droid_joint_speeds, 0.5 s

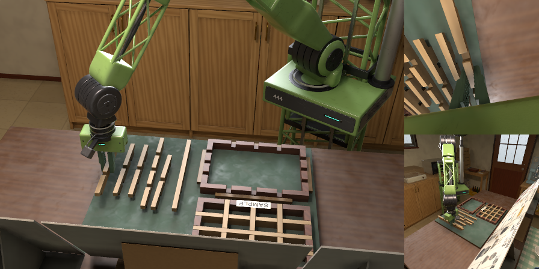R joints 15 42 101 0 37 -47, 842 -210 44, 0 0 -100, 53 -85 0, 11. Torso joints 566. Camera 1513 613 954, -64 -48 -60, -61 80 0

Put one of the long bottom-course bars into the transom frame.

[-0.06, -0.14, 0.20, 0.01, -0.06, 0.48, 1.00, 0.000]
